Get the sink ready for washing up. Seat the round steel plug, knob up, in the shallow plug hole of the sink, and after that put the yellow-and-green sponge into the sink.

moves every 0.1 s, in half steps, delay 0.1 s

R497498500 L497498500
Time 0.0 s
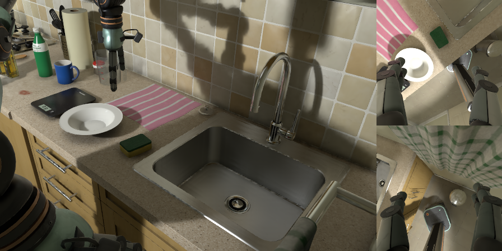C532 R484595299544590500476511404126t500425646i512574647m488574647e398541247 L450604481500600500508500400126t500575645i512426647m488426647e379536515

R497502500 L497502500
R497512500e500516500 L497512500e500514500
R497526500e500530500 L497526500e500528500
R497538500e502542499 L497538500e500540500
R497546500e505560493 L497546500e501550504
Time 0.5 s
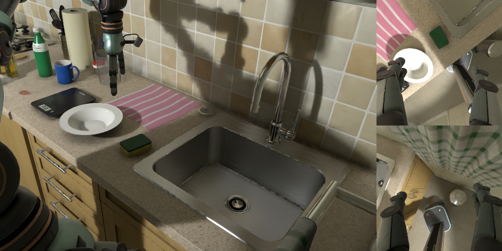C532 R484602299543590500476511404126t500425646i512574647m488574647e398547247 L450611481500600500508500400126t500575645i512426647m488426647e379542516

R497546500e505562493 L497546500e501552504
R499538498e502548499 L498538501e501542502
R496534498e498534501 L498534501e499534498
R496538498e500540500 L496538501e500538500
R497538500e498538501 L496538501e499538498
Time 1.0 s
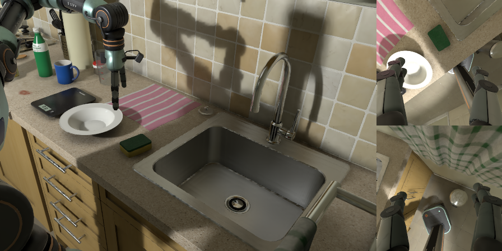C532 R484612299543590500476511404126t500425646i512574647m488574647e399561246 L450621481500600500508500400126t500575645i512426647m488426647e379555516

R497540500e500540500 L497540500e500540500
R497540500e500542500 L497540500e500540500
R497538500e500540500 L497540500e500538500
R499534498e498534501 L497536500e499534498
R499536498e498536501 L497536500e499536498
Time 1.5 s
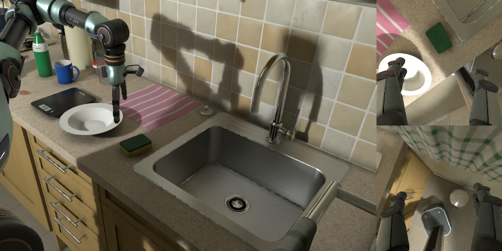C532 R484623299543590500476511404126t500425646i512574647m488574647e399572246 L450632481500600500508500400126t500575645i512426647m488426647e379565516

R497536500e498534501 L497534500e499536498
R497536500e498536501 L497536500e499536498
R497532500e495524504 L498532501e499530496
R497520500e492506509 L498520501e496516493
hold
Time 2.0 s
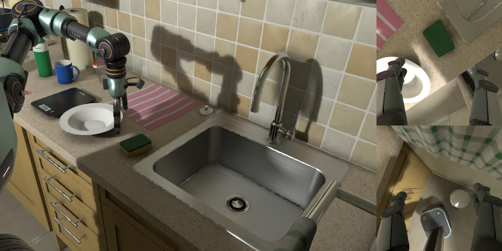C532 R484632299543590500476511404126t500425646i512574647m488574647e398579247 L450641481500600500508500400126t500575645i512426647m488426647e379574516

hold
hold
hold
hold
hold
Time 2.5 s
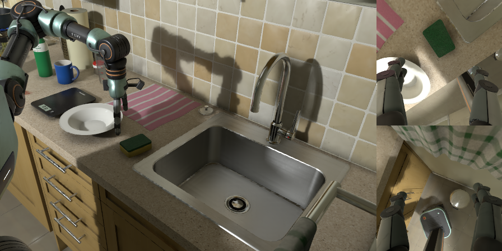C532 R484632299543590500476511404126t500425646i512574647m488574647e398578247 L450641481500600500508500400126t500575645i512426647m488426647e379574515

L500500503500500497500
L506498511502502496500
L515496519502502493500
L523496528504502489500
L531496534506502485500
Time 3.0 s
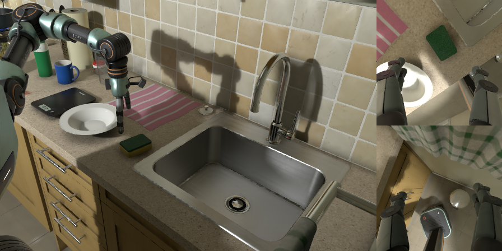C532 R484632299543590500476511404126t500425646i512574647m488574647e397578248 L454641485505600502507501400126t500575645i512426647m488426647e379580518

L536496540506500482500
L538498544506498482500
L542498545506498482500e513580513
L540500542507496484500e516572507
L536500538509494485500e518578503
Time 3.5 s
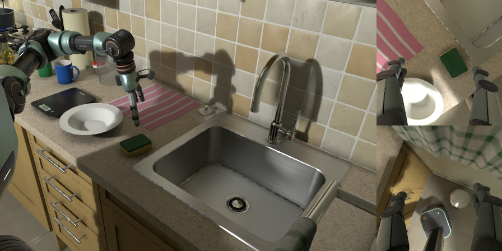C532 R484632299543590500476511404126t500425646i512574647m488574647e398578247 L465640497521598507509506401126t500575645i512426647m488426647e381601522

L532502533507494486500e526572497
L527502527504494489500
L522504521504494492500
L514502514503496495500
L508500506
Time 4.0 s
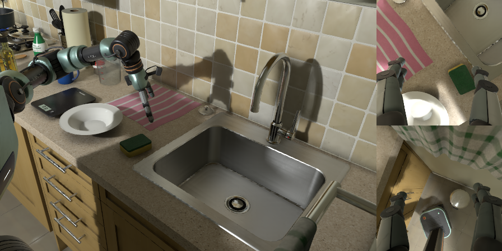C532 R484632299543590500476511404126t500425646i512574647m488574647e397578248 L473641503529595512514508401126t500575645i512426647m488426647e387616521

L501500502502498499500
hold
hold
hold
hold
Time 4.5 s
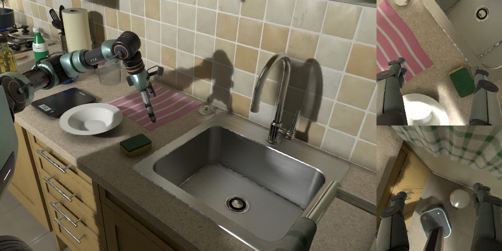C532 R484632299543590500476511404126t500425646i512574647m488574647e397577248 L473641504529595513515509402126t500575645i512426647m488426647e388618520

L497498500
L494496499
hold
hold
hold
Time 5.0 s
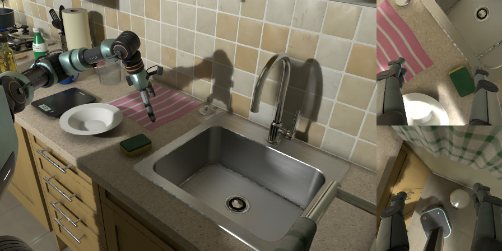C532 R484632299543590500476511404126t500425646i512574647m488574647e397578248 L473641504529595513515509402126t500575645i512426647m488426647e387617521

hold
L521502529499496496500t500493500i500507500m500507500
L546504556496494493500t500488500i500512500m500512500
L560508570495492494500t500488500i500512500m500512500
L564510574496492495500t500490500i500511500m500511500
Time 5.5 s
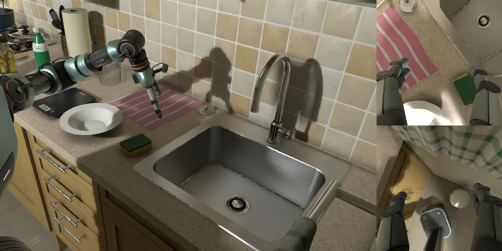C532 R484632299543590500476511404126t500425646i512574647m488574647e397578248 L481642514532594512519506402110t500565646i512437647m488437647e395628517

L567510575495492497500t500493500i500511500m500511500
L564510572495490497500t500495500i500511500m500511500
L566512567497490497500t500495500i500511500m500511500
L567516566499490496500t500494500i500511500m500511500
L571520564501490494500t500493500i500511500m500511500
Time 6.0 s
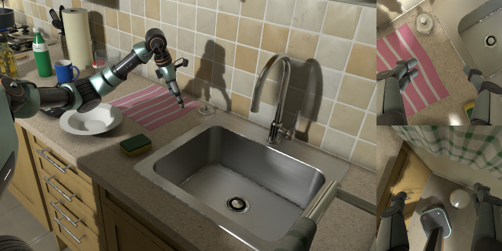C532 R484632299543590500476511404126t500425646i512574647m488574647e397578247 L500646533533594509527500404086t500555646i512452647m488452647e418636506

L569522562502490493500t500492500i500511500m500511500
L564522553504490492500t500491500i500512500m500512500
L559522547505490491500t500491500i500511500m500511500
L550520539507492489500t500491500i500505500m500505500
L540516532507494489500t500491500i500504500m500504500
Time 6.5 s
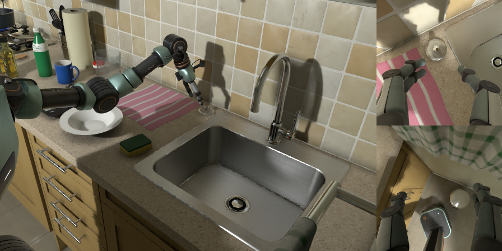C532 R484632299543590500476511404126t500425646i512574647m488574647e397578247 L517653547538591513535499406058t500543646i512467647m488467647e432629499

L521508519t500489500
Lt500497499i500505499m500505499
Lt500487497i500512497m500512497
L497498500t500496499i500503499m500503499
L500502500t500487498i500507499m500507499
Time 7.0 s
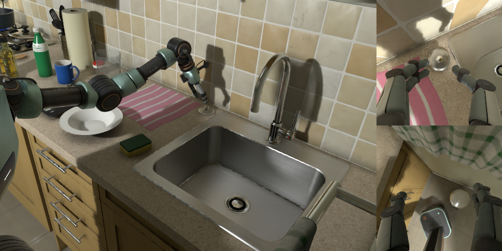C532 R484632299543590500476511404126t500425646i512574647m488574647e397578247 L520654549541590516536500407036t500529644i512476645m488476645e434628498

L505518503t500497501i500501501m500501501
L512534505t500497501
L517540504t500497500i500502500m500502500
L517538504t500485495i500511497m500511497
L512530505t500497499i500502500m500502500
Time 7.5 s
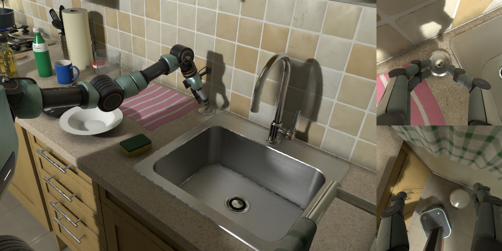C532 R484632299543590500476511404126t500425646i512574647m488574647e397578247 L524663551541590515536500407025t500521644i512479645m488479645e437626496

L508522504t500503501i500497501m500497501
L503510500t500508503
hold
L497500500m500497501
Lm500497501
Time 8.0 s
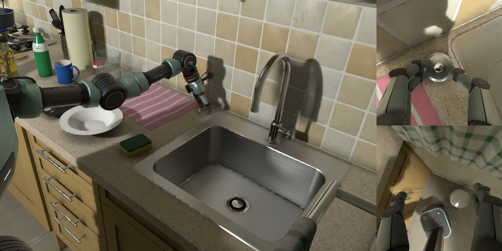C532 R484632299543590500476511404126t500425646i512574647m488574647e397578247 L525666551541590516536500407029t500524645i512477646m488479646e438624495

Lt500497500i500503500m500501501
Lt500496500i500504500m500503501
Lt500496500
Lt500496500i500504500m500504500
Lt500496500i500504500m500504500
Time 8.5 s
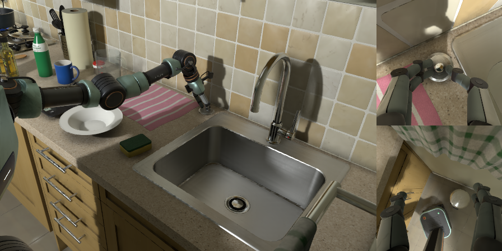C532 R484632299543590500476511404126t500425646i512574647m488574647e397578247 L525666552541590516536500407022t500520645i512480646m488481646e438624495

Lt500496500i500504500m500505500
Lt500501500i500504500
Lt500501500i500504500m500505500
L499502498i500504501m500506500
Li500504500
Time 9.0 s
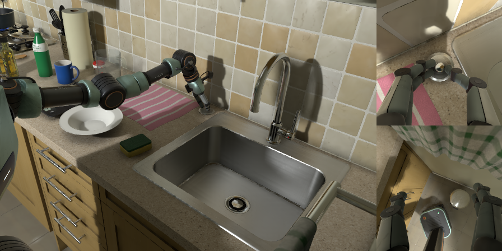C532 R484632299543590500476511404126t500425646i512574647m488574647e397578247 L525666552541590516536501407019t500520646i512486647m488482647e438624495

Li500505500m500507499
Li500501500m500507499
Lm500508499
hold
Lm500508499
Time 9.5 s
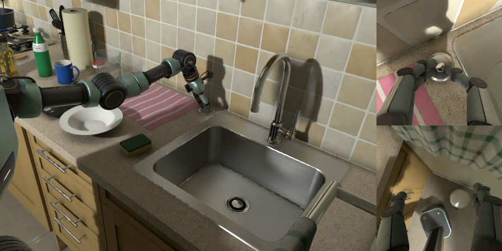C532 R484632299543590500476511404126t500425646i512574647m488574647e397578247 L525666552541590516536501407017t500521646i512487647m488485648e438624495

Lm500508499
Lm500508499
Lm500508499
Li500502499m500506498
Lt500490497i500508497m500510496
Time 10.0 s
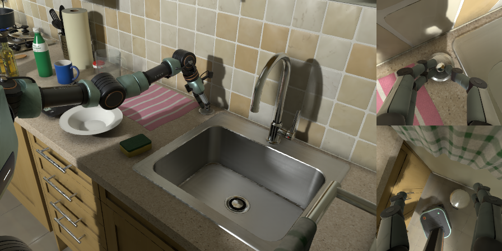C532 R483632299543590500476511404126t500425646i512574647m488574647e397578247 L525665552541590516536501407016t500521646i512487647m488488648e438624495

Lt500482493i500515494m500516492
Lt500476489i500519491m500519491
Li500520491m500516492
L499492498
L499482498m500515493
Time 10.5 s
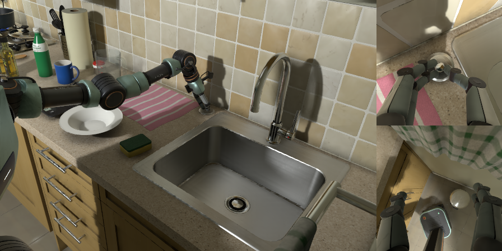C532 R484632299543590500476511404126t500425646i512574647m488574647e397578247 L525665552541590516536500407009t500517645i512488647m488493646e438624495

L499466498t500481492i500519492m500512495
L496452498t500486494i500516493m500508497
L496448498
L497450500
L497472500t500485494
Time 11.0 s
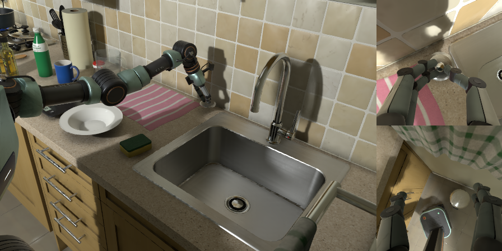C532 R484632299543590500476511404126t500425646i512574647m488574647e397578248 L525654552541590516536500407010t500517645i512488647m488493646e439619495

hold
L496498498
hold
hold
L500490474498508504500
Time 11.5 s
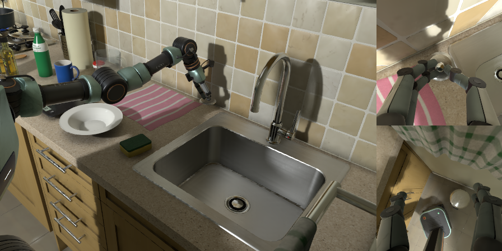C532 R484632299543590500476511404126t500425646i512574647m488574647e397578247 L525654552541590516536500407010t500518645i512488647m488493646e439619495

L505484447498520507500
L510484421496526508500
L515492408493528511500
L520500401492528509500
L524504400492528506500
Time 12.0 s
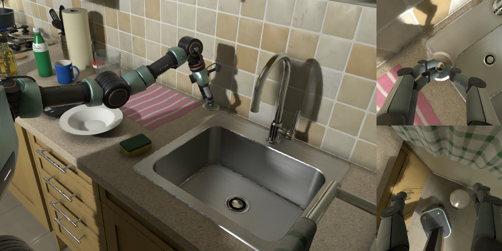C532 R484632299543590500476511404126t500425646i512574647m488574647e397578247 L529652531536593503514498401010t500518645i512488647m488493646e443621489

L524514403494526505500m500507497
L526522406494524505500
L526534406493524504500
L526540412494522502500
L525548417497520500500
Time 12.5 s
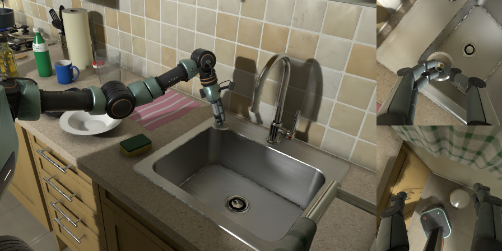C532 R484632299543590500476511404126t500425646i512574647m488574647e397578247 L537660505531595490492492401010t500517645i512488647m488493646e449626480

L526554422497520500500
L524558426497520497500
L523562427499520496500
L521568428499518496500i500517492m500507498
L521566431499516493500t500484493i500518492m500507497
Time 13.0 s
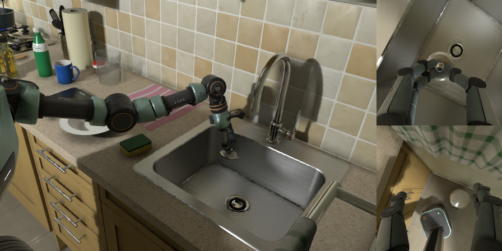C532 R484632299543590500476511404126t500425646i512574647m488574647e397578247 L545677484530594483473491404010t500517645i512488647m488493646e452632469

L519566432501516489500t500485494m500507498
L517570432503516487500i500517492
L514564439501512486500
L510560443500510484500m500507497
L506550454500510484500
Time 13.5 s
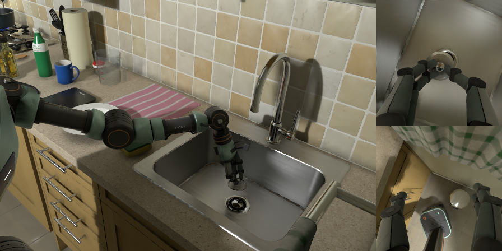C532 R484632299543590500476511404126t500425646i512574647m488574647e397578247 L550695467538590480460497408010t500518645i512488646m488493647e450642461

L502540462501508486500
L499520480501504492500
hold
hold
hold
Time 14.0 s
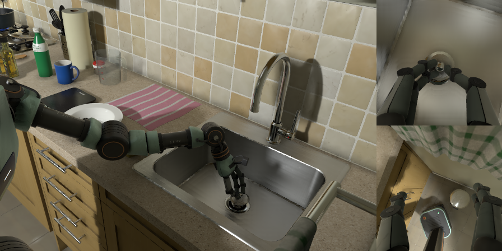C532 R484632299543590500476511404126t500425646i512574647m488574647e397578247 L551701461543588479457500410010t500518645i512488646m488493647e447647458

hold
hold
L500496503
hold
hold
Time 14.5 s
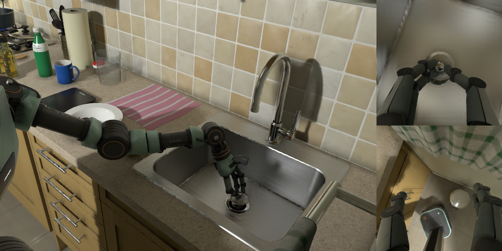C532 R484632299543590500476511404126t500425646i512574647m488574647e397578247 L551701462543588479457500410010t500518645i512488646m488493647e448647458

L496498501
hold
Lm500506498
L495508504
L494518505
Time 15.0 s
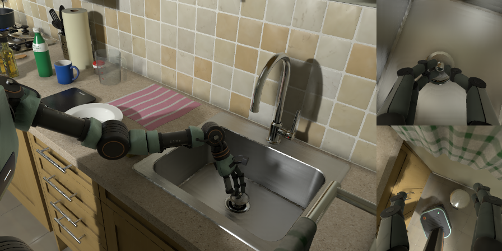C532 R484632299543590500476511404126t500425646i512574647m488574647e397578247 L551701462543588479457500410010t500518645i512488646m488493647e448647459

L493524504
L494524502
L496522501
L496516501
L496514501
